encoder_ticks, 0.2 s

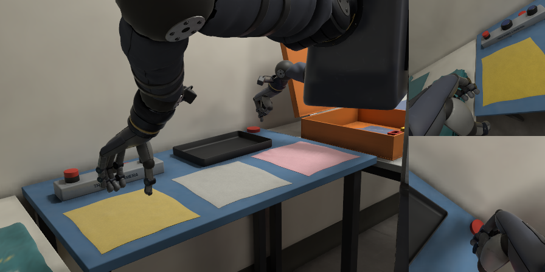R joints 3 51 5 88 38 -59 20, 513 -554 70, 2 -1 -100, 93 -38 2, 0, tips 21 44 80, 18 47 124, 6 43 75, -10 40 66, -22 39 60. L joints -18 96 -13 138 29 -48 76, 385 327 143, 0 0 -100, -100 0 0, 57, tips 15 -10 124, 21 -83 126, 4 -83 125, -13 -83 122, -28 -85 109. Torso joints 753. Base. Camera -149 879 441, 53 -81 -26, -84 -53 -6
2078,2629,2107,3044,2484,1381,2275,0,21,44,80,18,47,124,6,43,75,-10,40,66,-22,39,60,1838,3138,1901,3618,2383,1501,2909,57,15,-10,124,21,-83,126,4,-83,125,-13,-83,122,-28,-85,109,753,0,0,2048

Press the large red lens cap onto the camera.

2077,2629,2107,3044,2483,1382,2275,0,21,45,84,17,53,126,6,44,75,-10,40,66,-22,39,60,1838,3138,1901,3618,2383,1501,2909,57,15,-10,124,21,-83,126,4,-83,125,-12,-84,122,-28,-85,109,753,0,0,2048
